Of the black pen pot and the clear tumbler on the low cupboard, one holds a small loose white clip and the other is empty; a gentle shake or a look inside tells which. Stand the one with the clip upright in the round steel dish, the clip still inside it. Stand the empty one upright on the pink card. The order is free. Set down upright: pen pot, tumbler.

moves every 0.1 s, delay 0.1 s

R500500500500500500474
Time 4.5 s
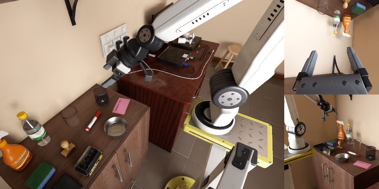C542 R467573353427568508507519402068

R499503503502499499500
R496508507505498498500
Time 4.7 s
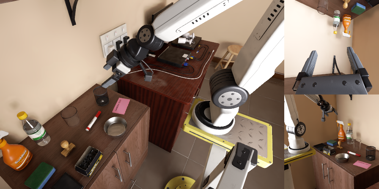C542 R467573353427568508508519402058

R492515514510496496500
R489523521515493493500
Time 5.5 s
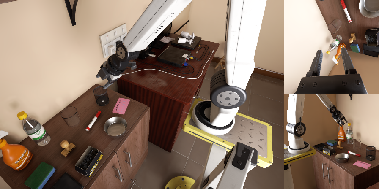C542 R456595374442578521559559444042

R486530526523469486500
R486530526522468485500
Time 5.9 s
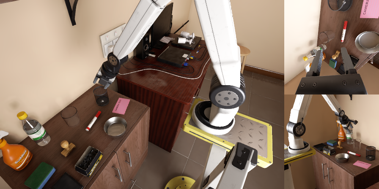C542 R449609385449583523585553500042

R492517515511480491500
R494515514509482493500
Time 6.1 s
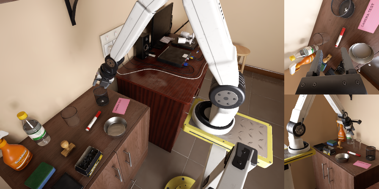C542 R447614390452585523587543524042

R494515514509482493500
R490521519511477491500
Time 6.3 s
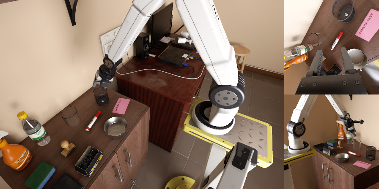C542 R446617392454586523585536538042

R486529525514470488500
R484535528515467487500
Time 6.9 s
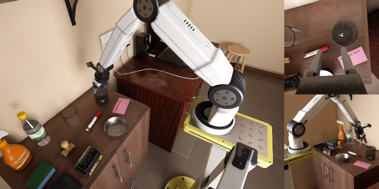C542 R436638409462590522553502585042

R493516509
R496509504
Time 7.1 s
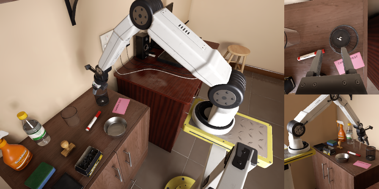C542 R434642411463590522550500586042

hold
R499500500
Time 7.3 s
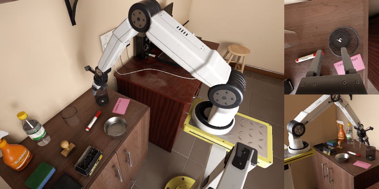C542 R434643411463590522551500586042

hold
hold
R499503500
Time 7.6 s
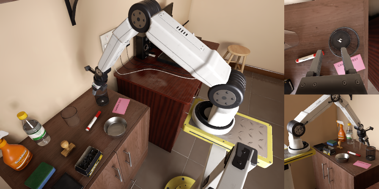C542 R434642411463590522550500586042

R497508501
R495515501
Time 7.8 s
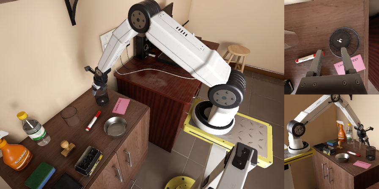C542 R433643411463590522551500586042

R493522501
R492524503
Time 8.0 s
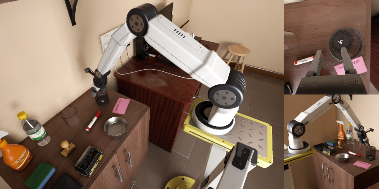C542 R431649412463590522551500586042

R492521504
R493516504
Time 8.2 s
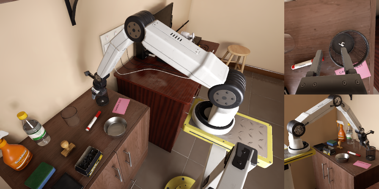C542 R430653412463590522551500586042

R495511502
R498506501
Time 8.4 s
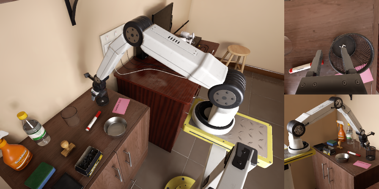C542 R428656413463590522551500586042

hold
hold
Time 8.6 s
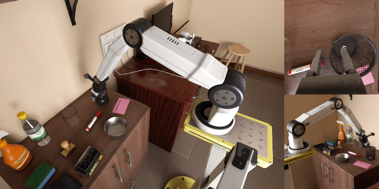C542 R428657413463590522551500586042

R500500501500500500460
R500500500500500500460
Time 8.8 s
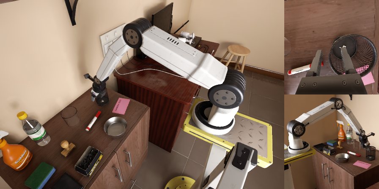C542 R428656413463590522551500586027

R500500500500500500473
hold
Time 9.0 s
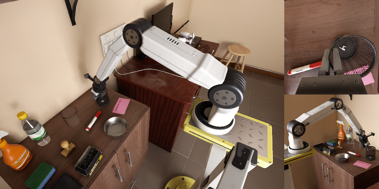C542 R428657413463590522551500586007

hold
hold
R500494500
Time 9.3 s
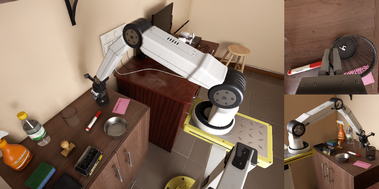C542 R428657413463590522551500586007

R500488499
R502480496500499500500
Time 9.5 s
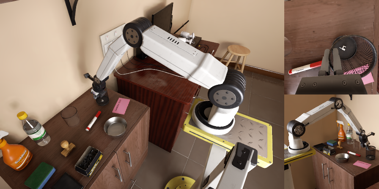C542 R428654413463590522551500586007

R505475491
R510472482500498500500
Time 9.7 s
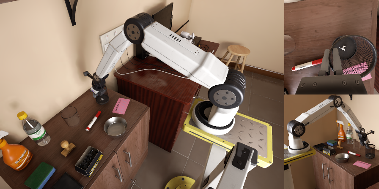C542 R429650412462590522550500587007

R516474473500497500500
R520480464500496500500
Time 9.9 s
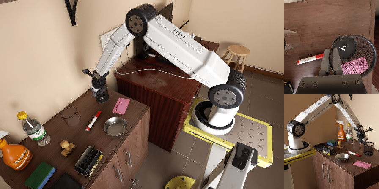C542 R433643406462590521548500588007

R523486457500495500500
R526490455500494500500
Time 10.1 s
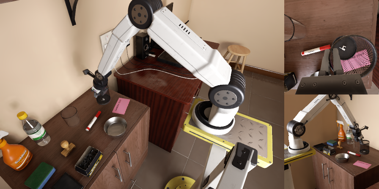C542 R438640397461590520545500589007

R526493454500493500500
R526496453500492500500
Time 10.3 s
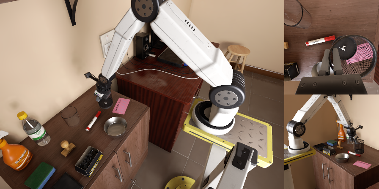C542 R443638387460590518540500592007

R526497453500492500500
R525499455500492500500
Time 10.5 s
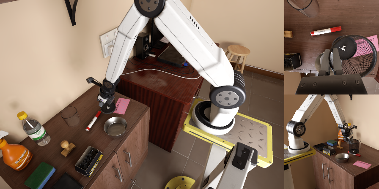C542 R449638377459590515535500594007

R523501458500492499500
R520504464500493499500
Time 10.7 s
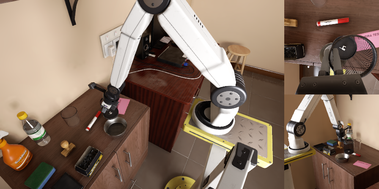C542 R454638367458590513529500596007

R515506472500494500500
R510508482500496500500
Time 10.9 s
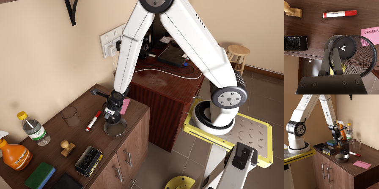C542 R458639361458590511525500597007

R506509491500497500500
hold
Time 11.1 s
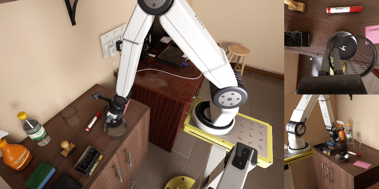C542 R459641359457590510522500597007

R500502499
hold
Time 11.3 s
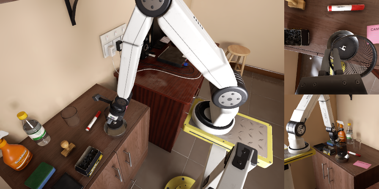C542 R459641359457590510522500598007

hold
R500504501
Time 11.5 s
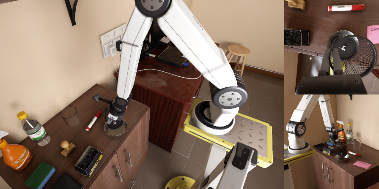C542 R459642359457590510522500598007

R500509501
R500515500
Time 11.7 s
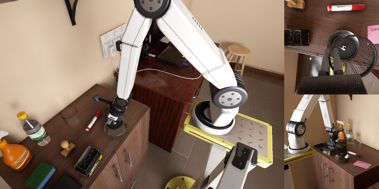C542 R459643359457590510522500598007

R500519500
R500520500
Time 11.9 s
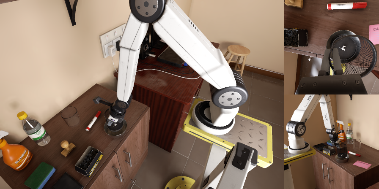C542 R459648359457590510522500598007

R501517500
R501514500
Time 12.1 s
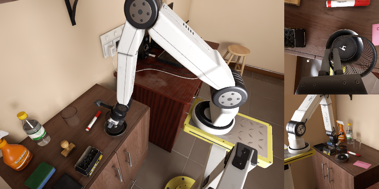C542 R459652359457590510522500598007

R500511500
R500507500
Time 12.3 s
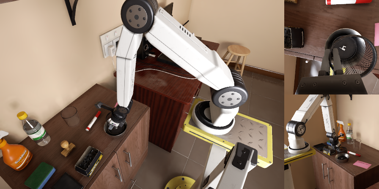C542 R459654359457590510522500598007

R500505500
hold
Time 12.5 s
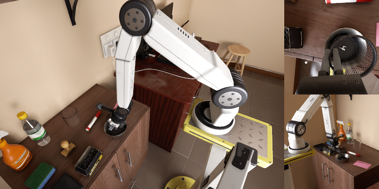C542 R459655359457590510522500598007

hold
hold
R500500500500500500535
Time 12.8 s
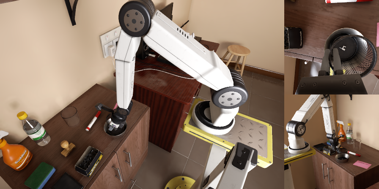C542 R459655359457590510522500598007

hold
hold
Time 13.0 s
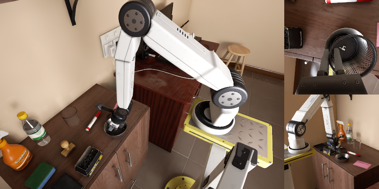C542 R459655359457590510522500598032

hold
hold
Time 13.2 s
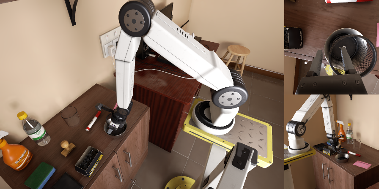C542 R459655359457590510522500598042

hold
R500497500
R500490500
R500479500
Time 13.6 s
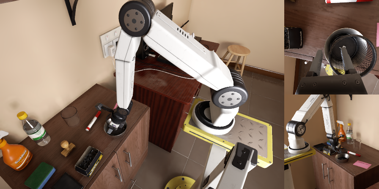C542 R459654359457590510522500598042

R499468500
R495460501
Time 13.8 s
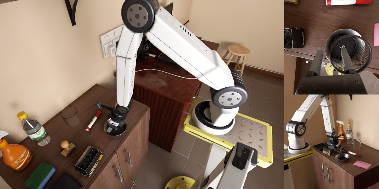C542 R459649359457590510522500598042

R489457502500499500500
R480462504501498500500
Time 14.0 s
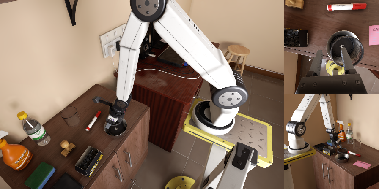C542 R458640359457590510522500598042

R470472506501498501500
R460485507501498501500
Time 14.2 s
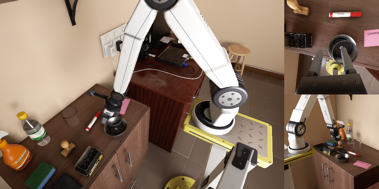C542 R453632360457590510520499598042

R452497509502497501500
R448506510502497501500
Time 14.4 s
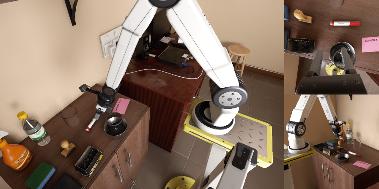C542 R443630362456589510519498598042

R447511511502497501500
R448515511502497502500
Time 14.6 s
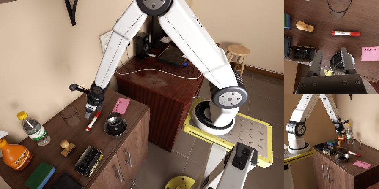C542 R432632364455589510516497599042

R450518510502497502500
R457520508
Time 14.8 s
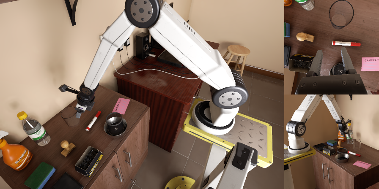C542 R423634366454588510514496599042

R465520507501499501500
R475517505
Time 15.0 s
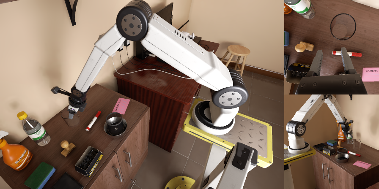C542 R412640368454588510513495599042

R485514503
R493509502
